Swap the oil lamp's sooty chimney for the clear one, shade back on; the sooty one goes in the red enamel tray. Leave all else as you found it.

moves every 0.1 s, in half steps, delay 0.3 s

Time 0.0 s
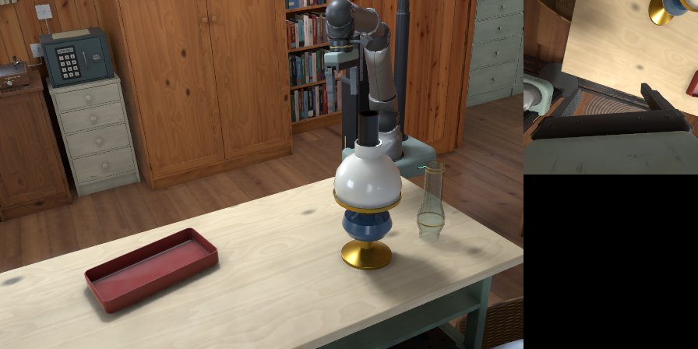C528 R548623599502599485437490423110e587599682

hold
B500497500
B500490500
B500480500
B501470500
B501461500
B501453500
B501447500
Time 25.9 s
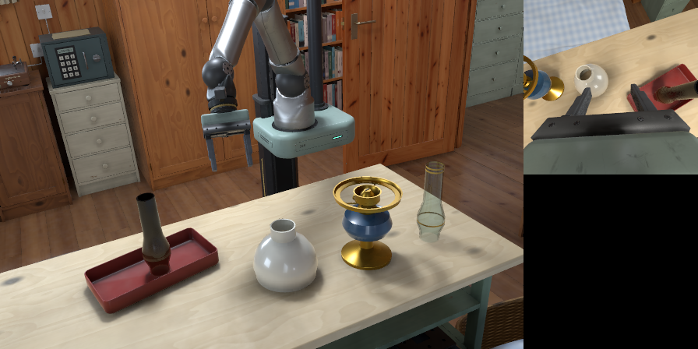C528 R475632515511580441402499480073e492551629

R609506513502482498500e519492509
R607506516500482498500
R609506515500482500500
R609506515500480500500
R609506515502480500500
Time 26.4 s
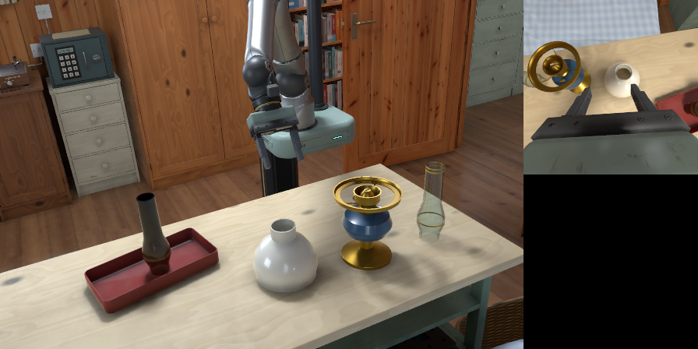C528 R505634519522580444407500463073e499548632

R607506516502482500500
R609506515500482500500
R609506515500482500500
R609506515500482500500e521506489
R609506513500482500500e521508485
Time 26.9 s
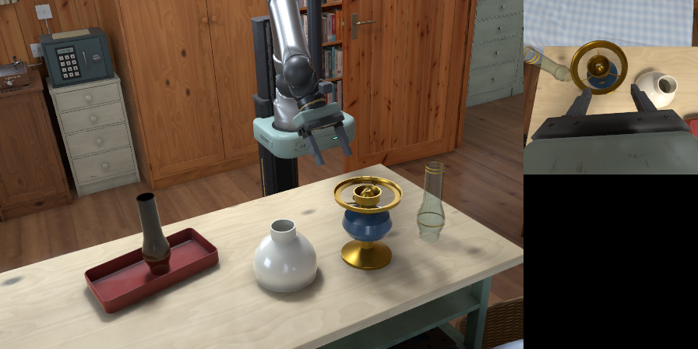C528 R536636523531580450415500447073e507546632

R605506514500482500500e529508484
R607506516500480500500
R603506516500482498500
R593506514500484498500
R571506512500488500500
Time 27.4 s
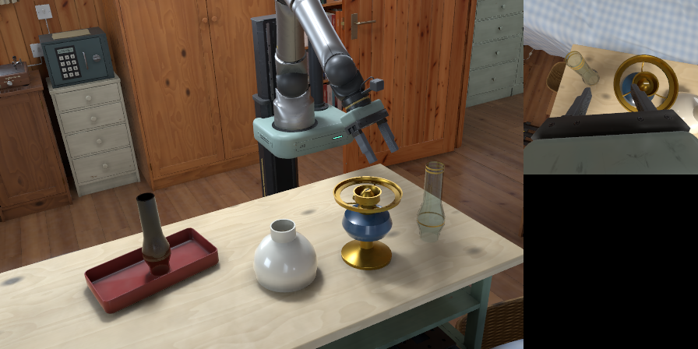C528 R569638528540581457427499432073e517548628

R547502507500492500500
R522500503
hold
R500500500
hold
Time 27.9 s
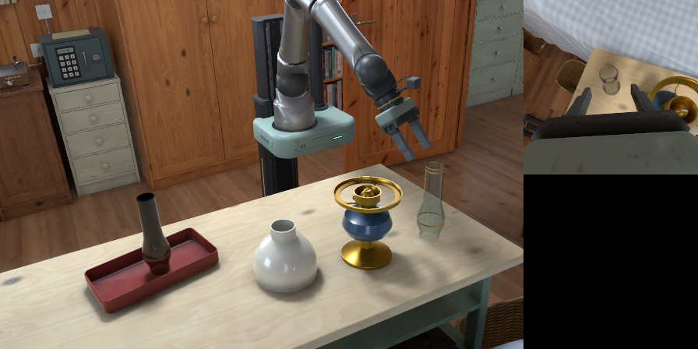C528 R586639531545580461434500425073e523550626

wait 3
R508510494
R515524487500500500497
R525540478
R530548474500500500496
R532550474
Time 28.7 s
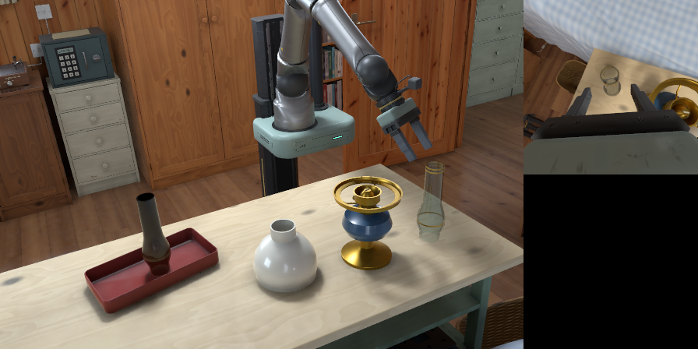C528 R587641530545580461434500425072e524552623

R529548476500500500495
R523538481
R515528485
R508514494
hold
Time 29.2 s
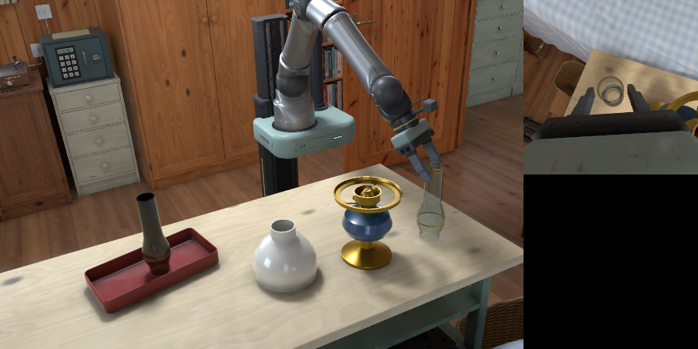C528 R594652524545581461434500425061e529560615

hold
R498498500500500500478
hold
hold
hold
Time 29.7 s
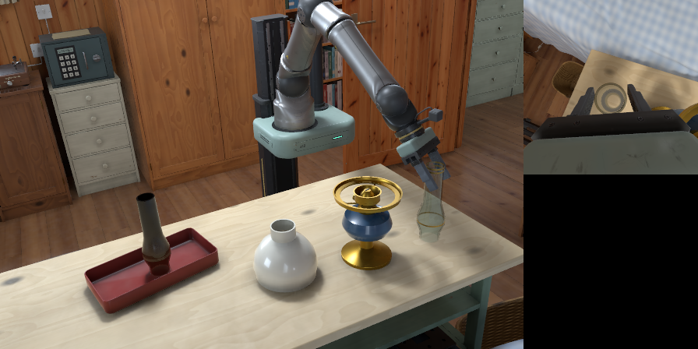C528 R596656522545581461434500425061e531562612

hold
R500500500500500500495
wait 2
R500484500
R500464500
R496440498
R492422496e490474527
R486406495
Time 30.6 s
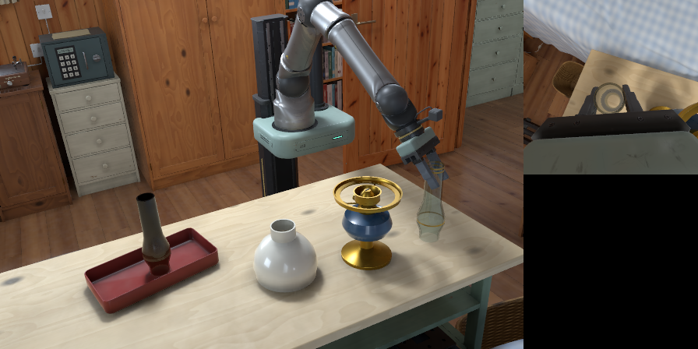C528 R596655522545581461434500425043e531562613

R478400493
R471398490
R465400488500502500500
R457402485500506500500
R451408483498508500500
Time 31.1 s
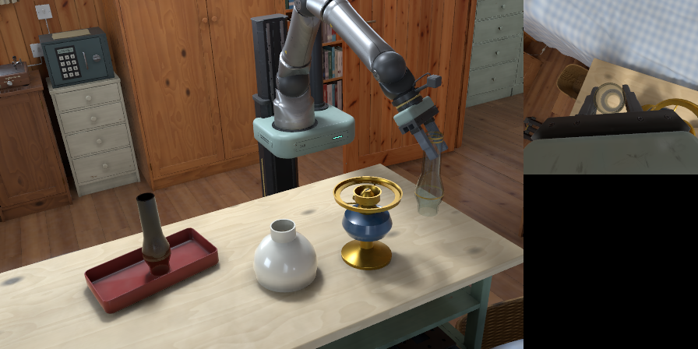C528 R592630521545581461434500425043e528554622

R441418478500510500500
R430426474500512500500
R416444469500516500500
R408464468500520500500
R406490466500520500500e472502496
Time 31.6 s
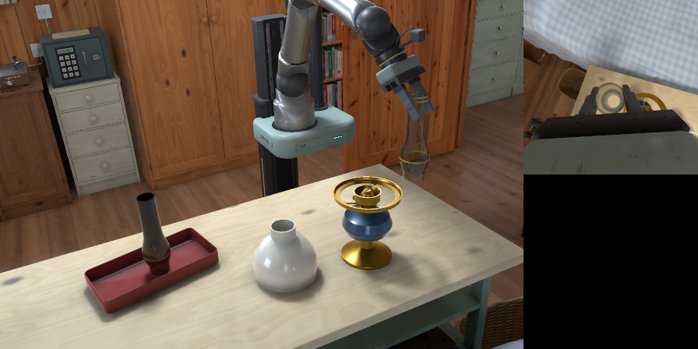C528 R580607516542581459430500429043e525551626

R414508471498518500500
R439522480500514500500
R469524490500508500500
R490518497
hold
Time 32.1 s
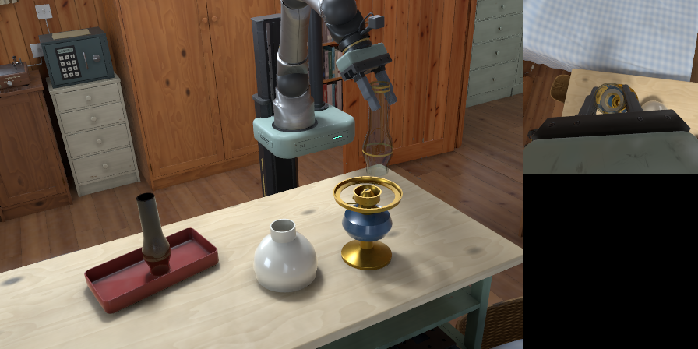C528 R556599508535581452419500442043e519550625

hold
hold
hold
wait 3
R500510500
R500522500
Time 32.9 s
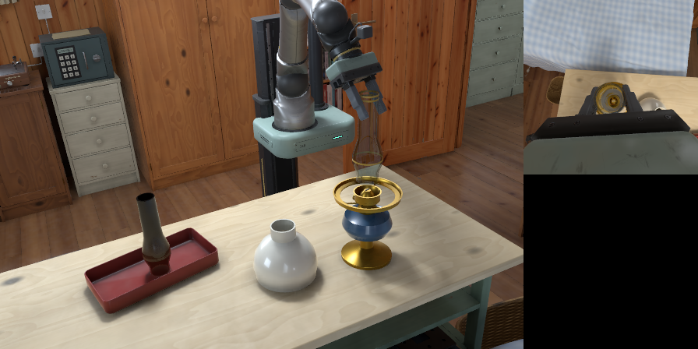C528 R552603506533581451417500444043e518551625

R500530500
R500532500
R502530500
R502528500
R500522500
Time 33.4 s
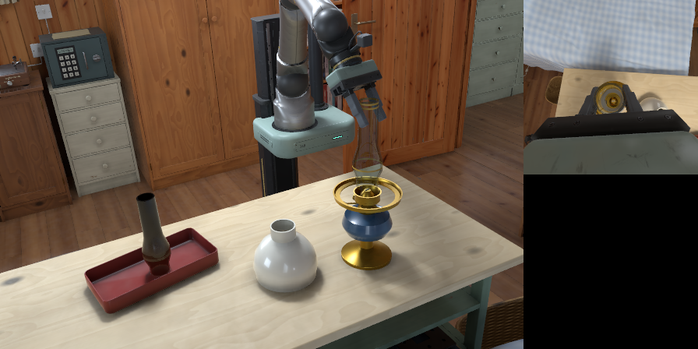C528 R552608506533581451417500444043e518551624

R498518500
hold
R500502502500500500530
hold
R500500500
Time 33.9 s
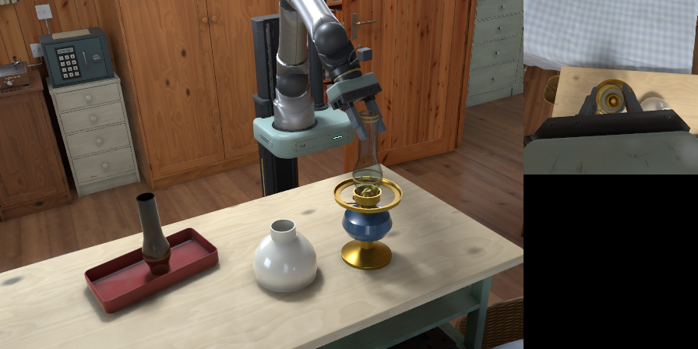C528 R552615506533581451417500444043e518552623

hold
hold
hold
R498486502
R496466506
R493442512
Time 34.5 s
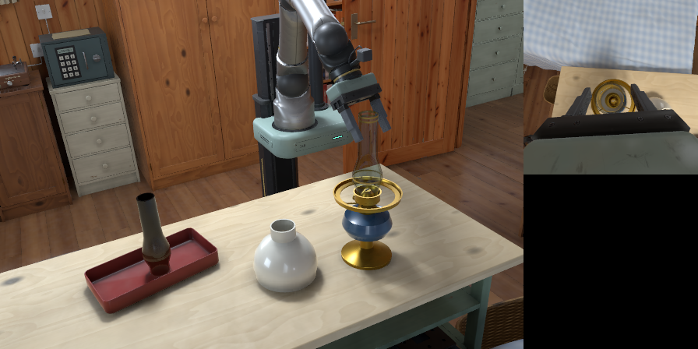C528 R552615506533581451417500445073e518552623

R489424515
R479416515500502500500
R465418512498504500505
R436446504496510498500
R412480495496516498504
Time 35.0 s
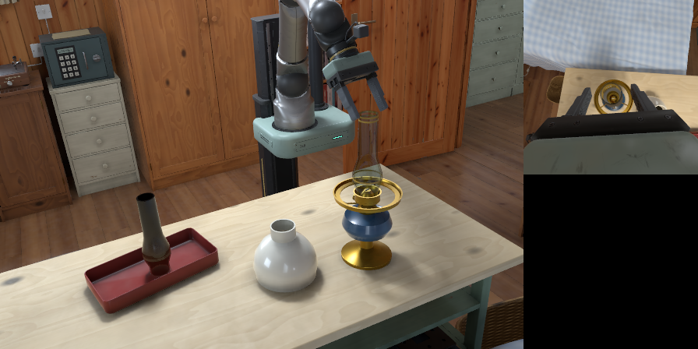C528 R550600509533580451417500445073e518549627

R399510488496518498500
R405528488494516496503
R411546489494516496500e468500504
R417560491496514498500e468504498
R429572490496512498500
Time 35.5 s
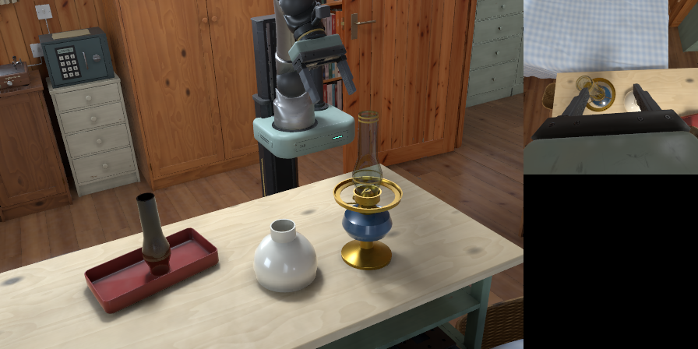C528 R526594508527577443410500456085e512546632

R439580492496510498503
R448586495498508500500
R456590495498506500500
R464594496498506500500
R468596496
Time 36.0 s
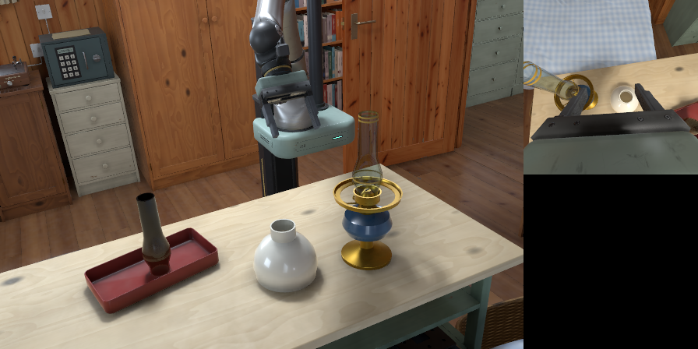C528 R509612506523575438406500466088e506547631

R474598498500502500500
R478598497500502500500
R482594499500502500500e456532471
R486584499500502500500
R488562499
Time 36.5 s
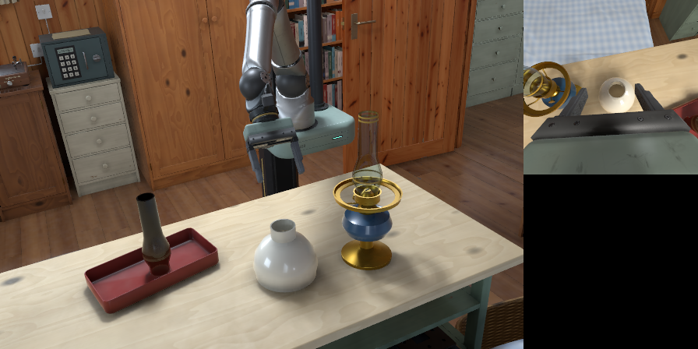C528 R500638505520575436405500469088e498553623

R496540500
R498520500
R500506500
hold
hold
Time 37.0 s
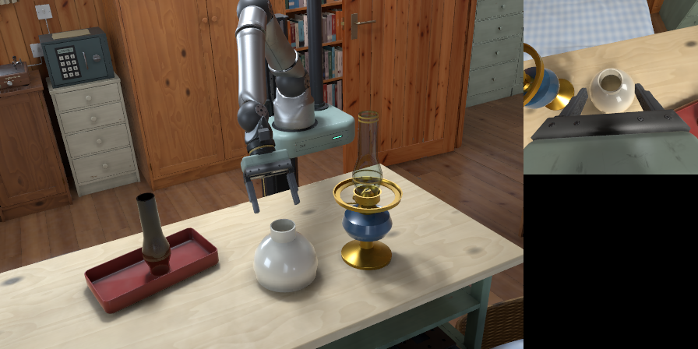C528 R497656504519574436404500471088e489561617

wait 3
R501510490
R505524480500502500494
R510538469
R514542463500500500495
R510538467
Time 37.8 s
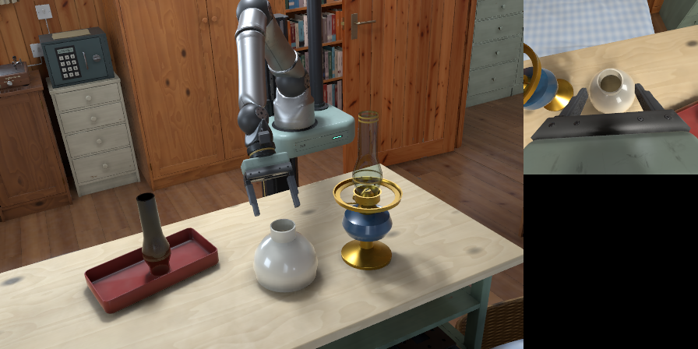C528 R497658503519574436404500471084e489562616

R507528476
R503512488
hold
hold
R500500500500500500477
